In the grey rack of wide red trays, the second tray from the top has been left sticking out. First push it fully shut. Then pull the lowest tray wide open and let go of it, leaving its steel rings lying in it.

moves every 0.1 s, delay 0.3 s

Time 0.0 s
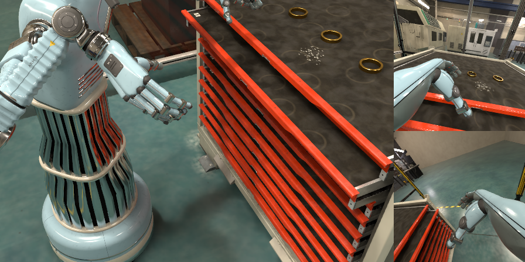C541 R480640444565556551546524415108t516523626i525655627m507655627r489656622l472656603e382652422 L532660575552567448425508435108t516477626i525345627m507345627r489344622l472344603e459610640

hold
L503500501501501499500
L509501503502504497500
L515502506503507494500
L518504509505509492500
L518505510506510490500
L515505510507511488500
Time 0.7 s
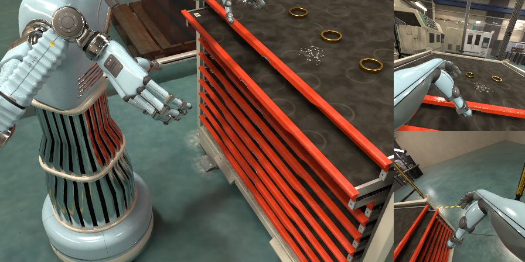C541 R480640444565556551546524415108t516523626i525655627m507655627r489656622l472656603e382652422 L537661576552566446421515441108t516477626i525345627m507345627r489344622l472344603e458613643

L510506511507511488500
L505506511507510488500
L499507510507510488500
R499500500 L494508509508510488500
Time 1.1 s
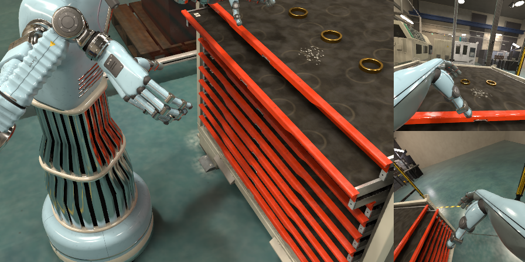C541 R480640444565556551546524415108t516523626i525655627m507655627r489656622l472656603e382652422 L543663580554564445416533456108t516477626i525345627m506345627r489344622l472344603e455623651

L490510508508509489500
L487510506507509489500
L484511505507508489500
L481513504508507489500
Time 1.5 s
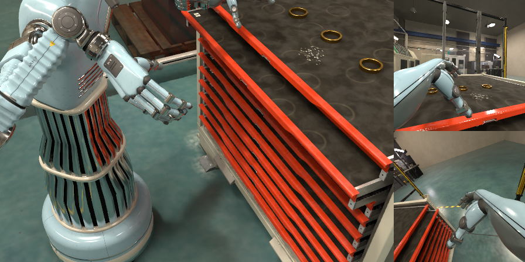C541 R480640444565556551546524415108t516523626i525655627m507655627r489656622l472656603e382652422 L541666584557561445419552474108t516477626i525345627m506345627r489344622l472344603e448634660

L477514503508507489500e477529512
L474516501508507490500e474531511
L470520501509506490500e475526508
L466525500510504490500e476521507
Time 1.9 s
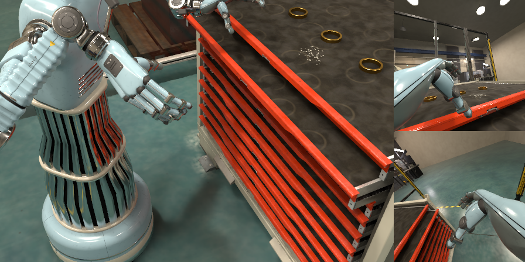C541 R480640444565556551546524415108t516523626i525655627m507655627r489656622l472656603e382652422 L531673586562557446429570492108t516477626i525345627m506345627r489344622l472344603e439646665

L462529500510503492500e477518505
Re499500500 L461533502510502494500e476515504
L464537504511499497500e478514502
L469542506511496501500e479516501
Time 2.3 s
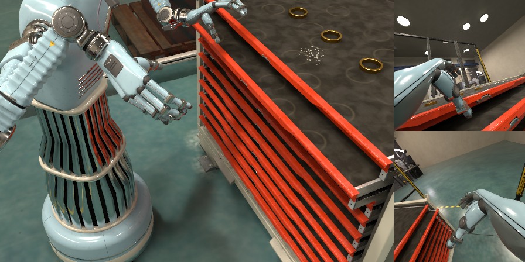C541 R480640444565556551546524415108t516523626i525655627m507655627r489656622l472656603e382652422 L516685587567556451439579508108t516477626i525345627m506345627r489344622l472344603e428656668

L474544507510495504500e480518499
L475545507510493506500e480519498
R500499500 L475543506510492507500
L477540505509492508500
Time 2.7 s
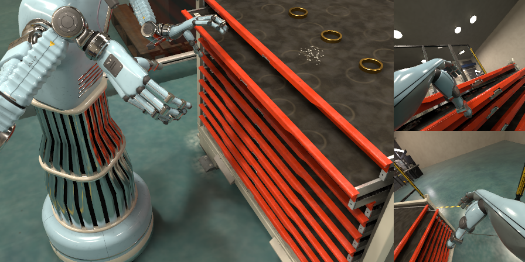C541 R480640444565556551546524415108t516523626i525655627m507655627r489656622l472656603e382652422 L502704590569564466437576516108t516477626i525345627m506345627r489344622l472344603e418664669

L480533504507493507500
L484525502506495506500
L490515500504497504500
L496506500
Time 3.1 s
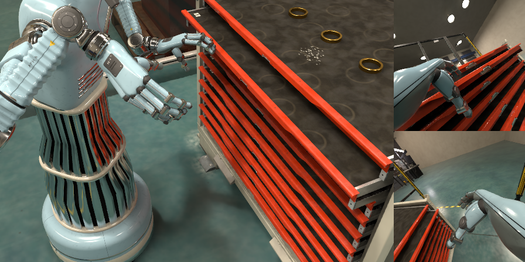C541 R480640444565556551546524415108t516523626i525655627m507655627r489656622l472656603e382652422 L492720592565574482428568517108t516477626i525345627m506345627r489344622l472344603e408674666

L499501500500500501500
hold
hold
L503499501
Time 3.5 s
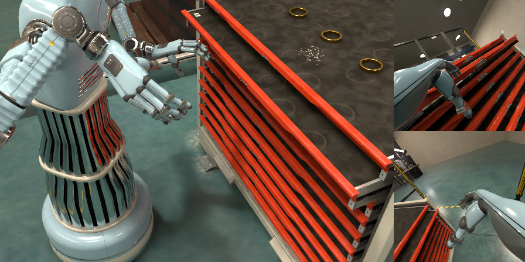C541 R480640444565556551546524415108t516523626i525655627m507655627r489656622l472656603e382652422 L490723592564576485426565517108t516477626i525345627m506345627r489344622l472344603e406676665

L507499503
L510499505
L513499506
L515499507e513495502
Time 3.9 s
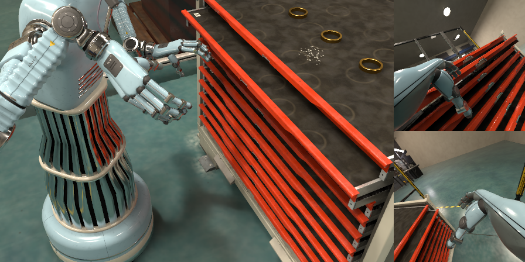C541 R480640444565556551546524415108t516523626i525655627m507655627r489656622l472656603e382652422 L492723593564576485426565517108t516477626i525345627m506345627r489344622l472344603e407676666

L517499508
L519500509
L523502511r497495499
L524502511r496494499
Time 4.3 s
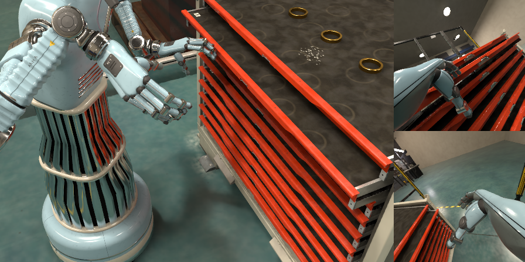C541 R480640444565556551546524415108t516523626i525655627m507655627r489656622l472656603e382652422 L498722596564575485427566518108t516477626i525345627m506345627r491348623l472344603e411673666

L522501510r496494499
L519500509r496494499
L516499508
L513499507
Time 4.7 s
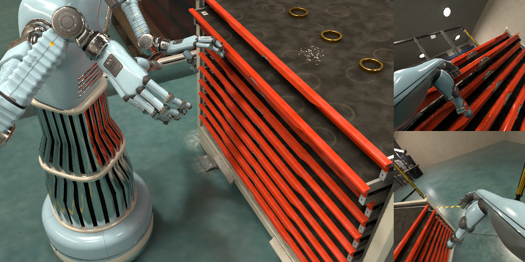C541 R480640444565556551546524415108t516523626i525655627m507655627r489656622l472656603e382652422 L507723600564576485427566518108t516477626i525345627m506345627r489345623l472344603e416672667

L511500505
L508500504
L506500503
L503500502
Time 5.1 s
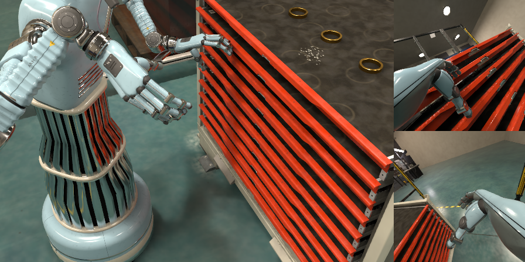C541 R480640444565556551546524415108t516523626i525655627m507655627r489656622l472656603e382652422 L512722602564576485426565518108t516477626i525345627m506345627r488344623l472344603e419672667

Lr499498499
hold
hold
L501501500
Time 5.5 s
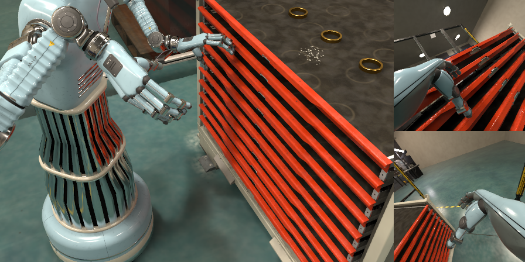C541 R480640444565556551546524415108t516523626i525655627m507655627r489656622l472656603e382652422 L514722603564575485427566518108t516477626i525345627m506345627r489344622l472344603e419672667

L494501496501500500500
L487502491502500500500e499501500
L488508485507502501500r500501500e501505499
L494515479513504501500t500498500r501505501l500501501e505513496
L497520475516505501500t500497501i500502501m500501500e509517494
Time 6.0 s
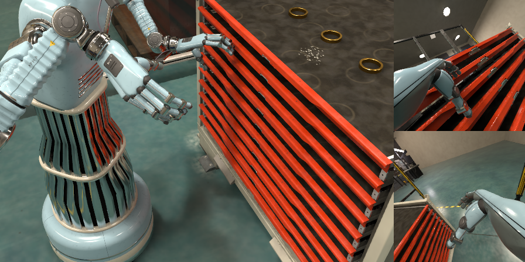C541 R480640444565556551546524415108t516523626i525655627m507655627r489656622l472656603e382652422 L511723601564575487427566519108t516477626i525345627m506345627r487341621l472344603e419672667

L498521475517505502500t500496500i500505500m500505500r501505501l500502502e512518492
L498522475518505502500t500496501i500503501m500502500r501504500e513518492
L498522475518506501500t500491501i500506502m500503501r500504500l500503502
L500523476517507501500t500498500i500501500m500501500r500504500
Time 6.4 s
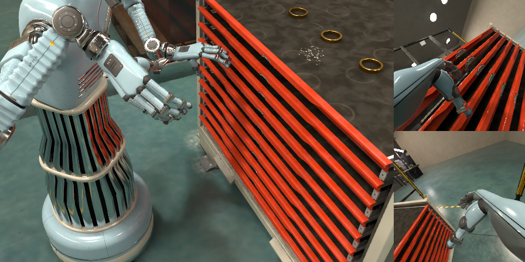C541 R480640444565556551546524415108t516523626i525655627m507655627r489656622l472656603e382652422 L509731592563578501428558538108t516474627i525347628m506347627r488347622l472345604e422680664

L501523477517506501500t500495500i500506500m500506500r500505500l500504501
L502522478517506501500t500503500i500501498m500504499l500503500
L504522479517507502500t500499501i500503499m500505500r500505500l500504499
L506522481518507502500t500496499i500503499m500505500l500503499
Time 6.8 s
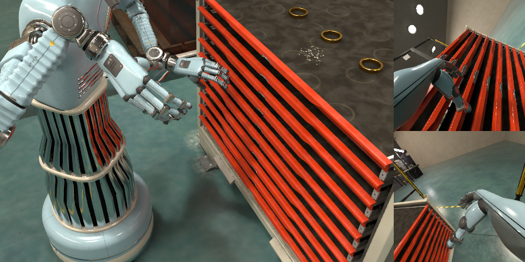C541 R480640444565556551546524415108t516523626i525655627m507655627r489656622l472656603e382652422 L509743580562576519432541560099t516468627i525353628m506352627r489353622l472351607e428689659

L507522481517506501500i500505500m500505500r500505500l500504500
L507522481517506501500t500495498i500505500m500505500r500503500l500503500e524511484
L508521482517507501500t500496499i500505500m500505500r500505500l500505500
L509521483517507502500t500495500i500505500m500504500r500503500
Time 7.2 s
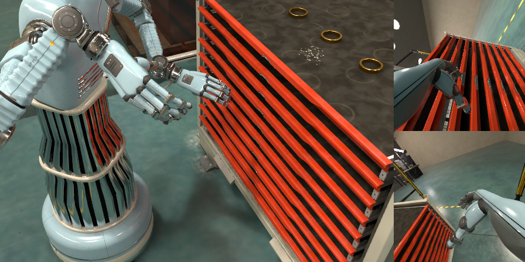C541 R480640444565556551546524415108t516523626i525655627m507655627r489656622l472656603e382652422 L512753572564570533438522575092t516466627i525358627m506358627r489359622l472356606e437696653

L509521483517507502500t500497500i500502500m500501500r500505500l500504500
L510520483516507502500t500491501i500507501m500504500
L510519484516507502500t500495500i500505500m500505500r500505500l500504500
L510519485517507502500t500496500i500505500m500505500
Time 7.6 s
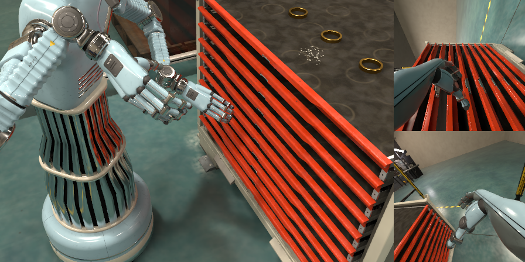C541 R480640444565556551546524415108t516523626i525655627m507655627r489656622l472656603e382652422 L516761566566562543445501583081t516460627i525362627m506362627r489363622l473360606e447700644

L511518486517507502500t500497500m500502500r500505500l500505500
L511517486516508503500t500490500i500507500m500504500r500503500
L511517486516508503500t499495500i500505500m500505500r500505500l500504500
L511516486516508503500m500505500r500503500
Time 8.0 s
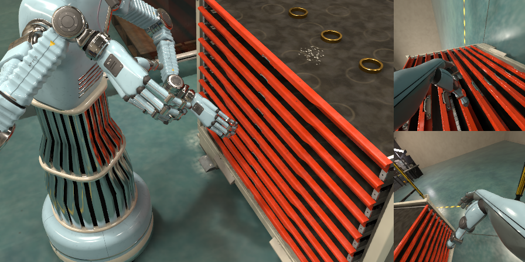C541 R480640444565556551546524415108t516523626i525655627m507655627r489656622l472656603e382652422 L522770558570550551456474586069t517453628i525368628m506367627r489369622l473366607e457703635

L511515486516508503500t500497500i500502500m500502500r500505500l500504500
L511514488516507503500t500492500i500505500m500502500e522496474
L510514488516507503500t500496500m500505500r500505500l500504500
L510513488515508504500l500504500
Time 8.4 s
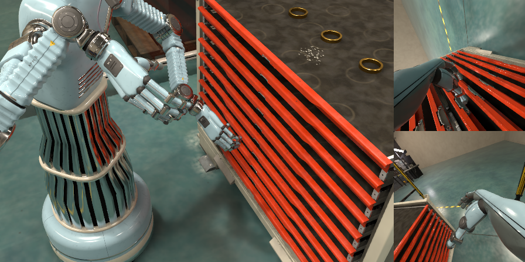C541 R480640444565556551546524415108t516523626i525655627m507655627r489656622l472656603e382652422 L527776553574540554466453582059t516448628i525373628m506372627r489373622l473370607e467703624

L510512489515508504500t500498499i500504500m500505500r500505500l500504500
L510511490516508504500m500505500l500504500
L510511490516508504500t500497500m500501500r500505500l500505500
L509510491514508503500t500491500i500507500m500504500
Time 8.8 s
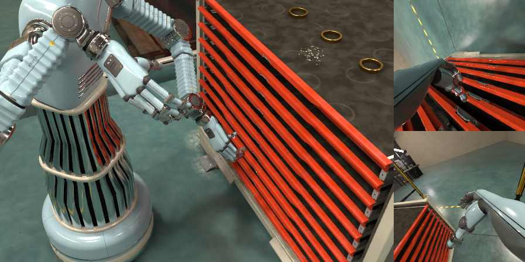C541 R480640444565556551546524415108t516523626i525655627m507655627r489656622l472656603e382652422 L532783547580529553479430569047t516442627i525380627m506378627r489379622l473376606e475702611

L507508493512507503500t500497500i500501500m500501500
L505505495510506503500t500493499i500504499m500503500
L504503495507505502500t500503500i500499500m500503500
L502502497504502501500
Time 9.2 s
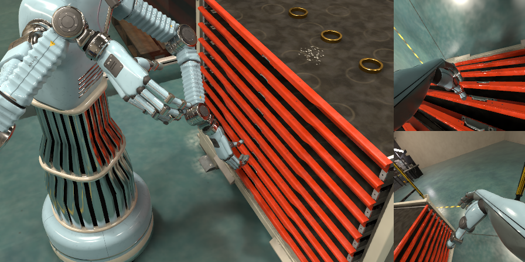C541 R480640444565556551546524415108t516523626i525655627m507655627r489656622l472656603e382652422 L536786544584522550489417555036t516435627i525384628m506381627r489383622l473380606e480701599

hold
Lt500502500
hold
L500500501
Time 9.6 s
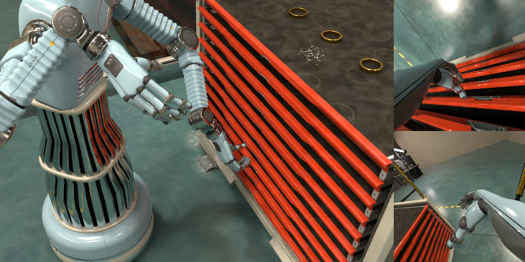C541 R480640444565556551546524415108t516523626i525655627m507655627r489656622l472656603e382652422 L537787542586520548493413549038t516438627i525384628m506384627r489383622l473380606e481700595

R500502500 L500502501
R500507500e501507499 L500507500e500509502
R500512500e503512499 L499512500e500517504
R501516500e504516498 L499516501500500501500e501521505
R501518500500500500500e504519498 L500518501e501523504
R500522500e504523498 L499523500e500526503
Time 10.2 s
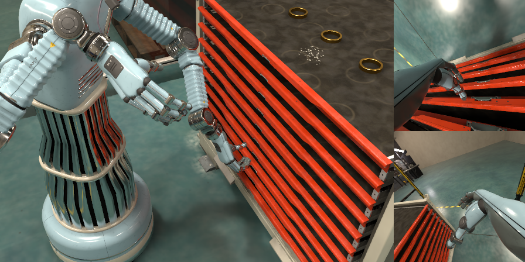C541 R480643444565556551546524415108t516523626i525655627m507655627r489656622l472656603e383655421 L537790543586520548493413549038t516438627i525384628m506384627r489383622l473380606e480704595

R500526500e503526498 L500526500e499528501
R501525500e504526498 L500524500e500527501
R501521500e505523498 L499521500e502525503
R500519500500500501500e505521497 L500519500e503524504
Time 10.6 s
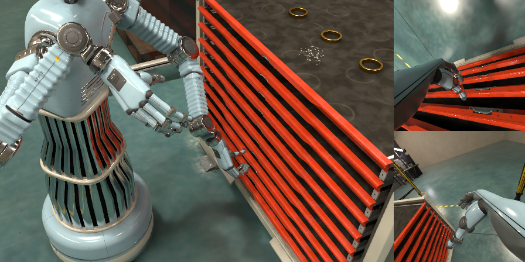C541 R481652444565556551546525415108t516523626i525655627m507655627r489656622l472656603e384666421 L537799543585521548494413549038t516438627i525384628m506384627r489383622l473380606e480716597

R500519500e505522497 L499520500e503524503
R500520501e505523498 L499521500e502524503
R500520501e505523498 L500520500e503524503
R500520500e505523497 L500520501e503524503
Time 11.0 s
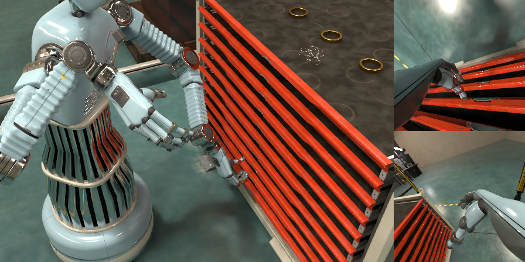C541 R481662444565557551546525414108t516523626i525655627m507655627r489656622l472656603e386676419 L536809543585521548494413549038t516438627i525384628m506384627r489383622l473380606e481727598

R500519500e505523497 L500519500e503524503
R500521500e506524497 L500520500e503524503
R500520500e506523497 L500520500e503524503
R500520500e506523497 L500520500e503524503
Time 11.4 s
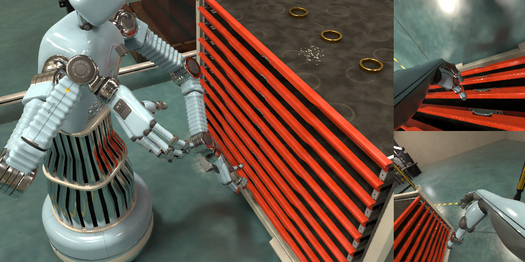C541 R481672444565557551545525414108t516523626i525655627m507655627r489656622l472656603e389686418 L536820543585521548494413549038t516438627i525384628m506384627r489383622l473380606e483738599

R500519501e507522497 L500519500e503524503
R500520501e507523497 L500520500501500500500e502525503
R500520500e507524497 L499521500e502525502
R500519500e507523497 L500519500500500500500e503524503
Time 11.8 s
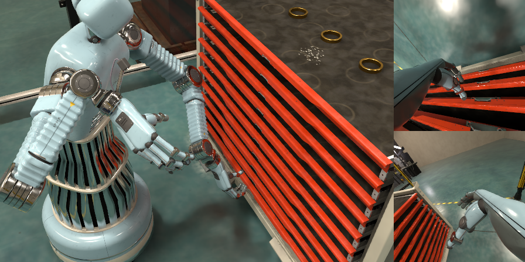C541 R481682444565557551545525414108t516523626i525655627m507655627r489656622l472656603e391697417 L536829543585521548494413549038t516438627i525384628m506384627r489383622l473380606e484748600

R500520501e507523497 L500519500e502524503
R500519501e507522497 L500519500e502524503
R499519500e507522497 L500519500e502524503
R499519500e506522497 L500519500e502524503
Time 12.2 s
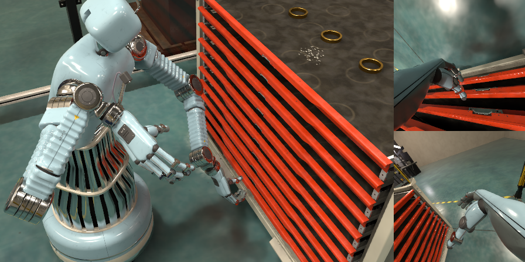C541 R481689444565557551545525414108t516523626i525655627m507655627r489656622l472656603e395707416 L536837543585521548494413549038t516438627i525384628m506384627r489383622l473380606e485760602

R500519501e507522497 L500519500e502524503
R500519501e507522497 L501519500e501525502
R499519501e506522497 L501519500e500525502
R498517500e506521497 L501517500500500499500e500524503
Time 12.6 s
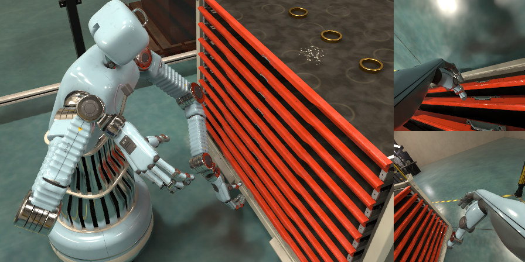C541 R481698444565557551545525414108t516523626i525655627m507655627r489656622l472656603e398717415 L536845543585521548494413549038t516438627i525384628m506384627r489383622l473380606e486770603

R499514500e506518497 L500514500e501523504
R499510501500500499500e506513497 L501510500e501521504
R499506501 L501506500e499514503
R498502501 L501501499500500499500e497507501
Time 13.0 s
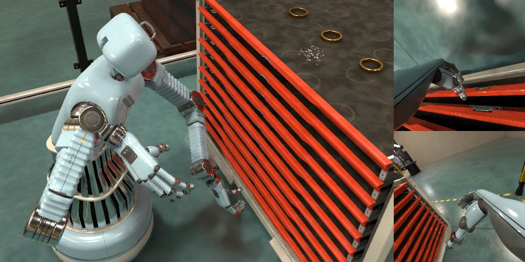C541 R481706444565556551545525414108t516523626i525655627m507655627r489656622l472656603e401726413 L537853543585521548494413549038t516438627i525384628m506384627r489383622l473380606e486781604

R499500501
hold
hold
hold
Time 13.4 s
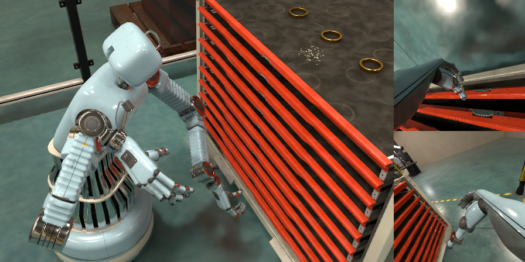C541 R480708444566556551546524414108t516523626i525655627m507655627r489656622l472656603e402728413 L537855543586520548493413549038t516438627i525384628m506384627r489383622l473380606e486785605

L502503500502501501500
L506506499505503502500
L509508498509505502500
R499500500 L512509498511506503500
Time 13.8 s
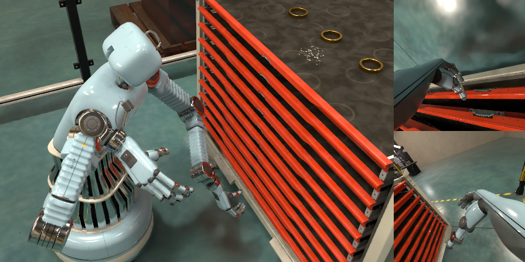C541 R480708444565556551546524414108t516523626i525655627m507655627r489656622l472656603e402728413 L538856542586520547494412547038t516438627i525384628m506384627r489383622l473380606e486785604

L513509497512506504500
L514509497513506505500
L514509498513507505500
L514509498513507505500
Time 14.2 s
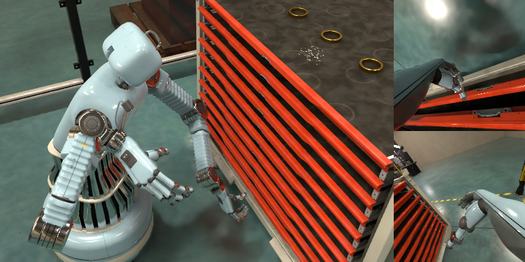C541 R480708444565556551546524414108t516523626i525655627m507655627r489656622l472656603e402728413 L543859541589516543501406533038t516438627i525384628m506384627r489383622l473380606e491784597

L513507498513507505500
L514505499512506505500
L515503503507503504500
L517501507502501501500
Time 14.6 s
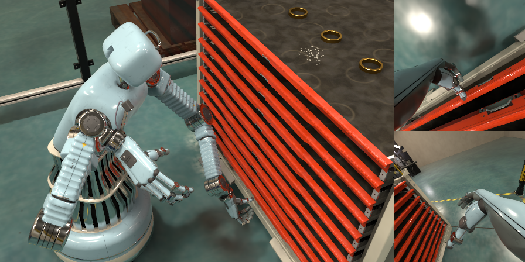C541 R480708444565556551546524414108t516523626i525655627m507655627r489656622l472656603e402728413 L549863540592514536511401512038t516438627i525384628m506384627r489383622l473380606e496783586

L517499508
L514499507t500501500r500502500l500503500
L510500504t500497500i500502500m500501500
L507500503i500503500m500502500
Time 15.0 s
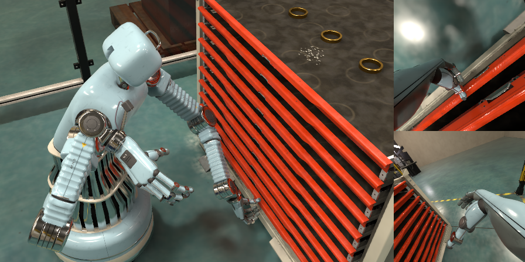C541 R480708444565556551546524414108t516523626i525655627m507655627r489656622l472656603e402728413 L557864542593514535514401505038t516438627i525384628m506384627r489383622l473380606e498781583

Lt500495500
L501500501t500499499i500501500
Lt500494499i500507500m500505500r500509500l500509500
Lt501489498i499510499m500507499
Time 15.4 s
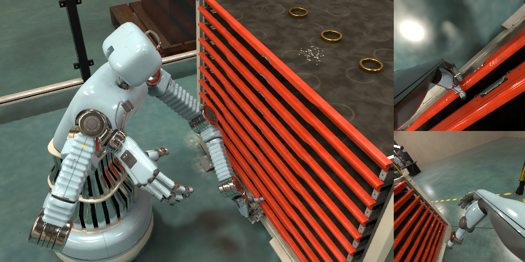C541 R480708444565556551546524414108t516523626i525655627m507655627r489656622l472656603e402728413 L560864543593515534514401505034t516435627i525386627m506385627r489385622l473383606e499780583

Lt501482496i499514497m500509498
Lt501481495i499513497m500507498r500503500
Lt501481495i499511498m500507499r500503499l500502500
Lt501482496m500505500l500504500
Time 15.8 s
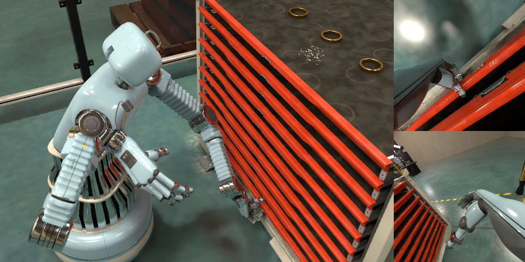C541 R480708444566556551546524414108t516523626i525655627m507655627r489656622l472656603e402728413 L560864543593515534514401505015t516427625i524397625m506394626r489393622l472391606e499780583

Lt502483494i499508500m500504500l500504500
hold
hold
L497502500t502483493
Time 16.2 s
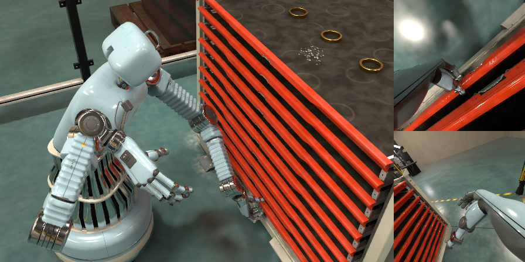C541 R480708444565556551546524414108t516523626i525655627m507655627r489656622l472656603e402728413 L560863544593514535513401505009t516425627i524400625m506399626r489392622l472395606e499780583

L494502498
L491503497t502480490i499512498m500506499l500505500
L487503495
L482503493
R500499500 L474503490
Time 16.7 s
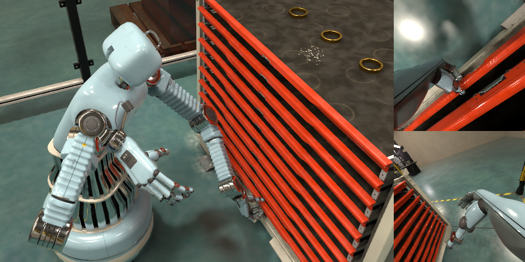C541 R480709444565556551546524414108t516523626i525655627m507655627r489656622l472656603e402728413 L560863543593514535513401505009t516425627i524400626m506399626r489392622l472396606e499780583

R499499500 L464503485
L456503481
L452503479
L451503478
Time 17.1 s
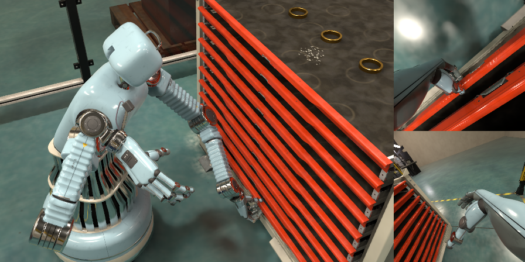C541 R481708444565556551546524414108t516523626i525655627m507655627r489656622l472656603e402728413 L556863542593512535512401505007t516424625i524400626m506401627r489391623l472400607e497782583

L450503478
L450503478
L449503478
L449503478
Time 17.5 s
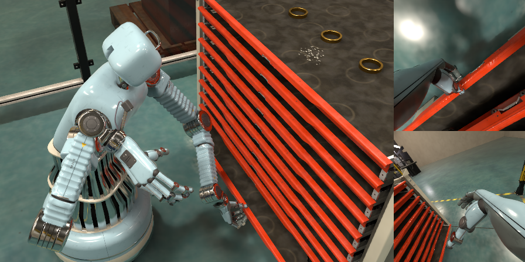C541 R480708444565556551546524414108t516523626i525655627m507655627r489656622l472656603e402728413 L537863533593513535512401505007t516424626i524401626m506401627r489392622l472401607e491787580

L449503478
L449503478
L449502478
L449502478e478506479
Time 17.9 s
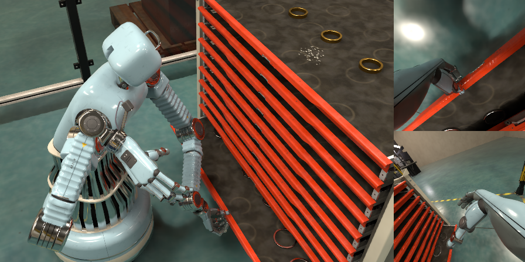C541 R480708444565556551546524414108t516523626i525655627m507655627r489656622l472656603e402728413 L518863525593513535512401505007t516424626i524401626m506401627r489392622l472401607e483792573

L450503478
L450503478
L452502479
L455502480
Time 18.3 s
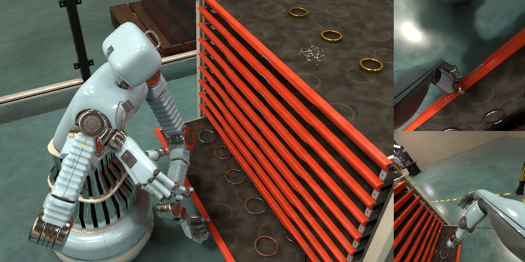C541 R480708444565556551546524414108t516523626i525655627m507655627r489656622l472656603e402728413 L498863516593513535512401505007t516424626i524401626m506401627r489392622l472401607e473795564

L462502483
L469502486e486499484
L478502490e494497487
R500500500 L484502493e497497491
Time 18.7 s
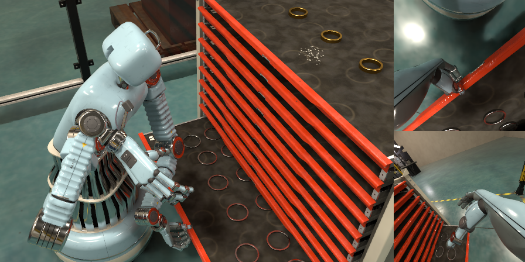C541 R480708444565556551546524414108t516523626i525655627m507655627r489656622l472656603e401728413 L480863508593513535512401505007t516425626i524401626m506402627r489392622l472401607e462796555

L489502495e499497494
L492502496e501498496
Le501499498
hold
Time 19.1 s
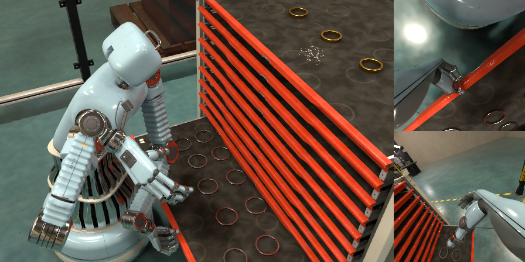C541 R480708444565556551546524414108t516523626i525655627m507655627r489656622l472656603e401728413 L471863504593513535512401505007t516425626i524401626m506402627r489392622l472401607e460794550

hold
L497503498t502485494i499508498m500502499r500502500
Lt501495499i500503500m500501500r500501500e504498498
L497504498t500501500i500499500m500499500r500499500l500499500
R501500501 L497504499t500502499i500497500m500497500r500496500l500496500e504498498
